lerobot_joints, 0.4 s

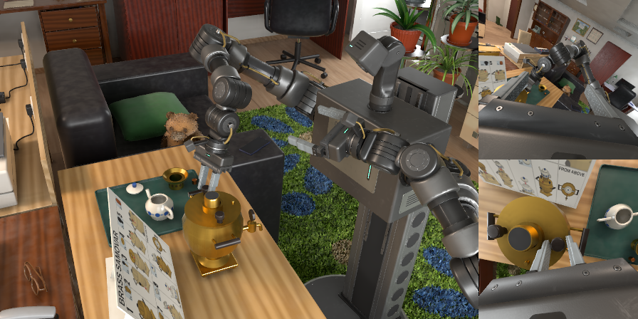R joints 125 27 -109 118 -70 9 -11, 518 -168 231, 30 6 -95, 20 -98 0, 31. L joints 98 51 -45 142 -39 -1 -32, 361 60 503, 25 -97 -7, -93 -26 28, 110. Torso joints 642. Base. Camera 1052 829 1094, -45 -70 -56, -84 54 1
{"right_j1.pos": 124.9, "right_j2.pos": 27.2, "right_j3.pos": -109.0, "right_j4.pos": 117.9, "right_j5.pos": -69.8, "right_j6.pos": 8.8, "right_j7.pos": -11.1, "right_grip.pos": 28, "left_j1.pos": 98.2, "left_j2.pos": 50.6, "left_j3.pos": -45.4, "left_j4.pos": 142.3, "left_j5.pos": -39.3, "left_j6.pos": -1.5, "left_j7.pos": -31.8, "left_grip.pos": 100, "t1.pos": 641.8, "forward.pos": 0.0, "left.pos": 0.0, "turn_left.pos": 0.0}

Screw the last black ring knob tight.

{"right_j1.pos": 125.3, "right_j2.pos": 20.8, "right_j3.pos": -114.5, "right_j4.pos": 102.6, "right_j5.pos": -71.5, "right_j6.pos": 27.9, "right_j7.pos": -21.9, "right_grip.pos": 28, "left_j1.pos": 98.2, "left_j2.pos": 50.5, "left_j3.pos": -45.5, "left_j4.pos": 142.3, "left_j5.pos": -39.3, "left_j6.pos": -1.5, "left_j7.pos": -31.8, "left_grip.pos": 100, "t1.pos": 642.1, "forward.pos": 0.0, "left.pos": 0.0, "turn_left.pos": 0.0}
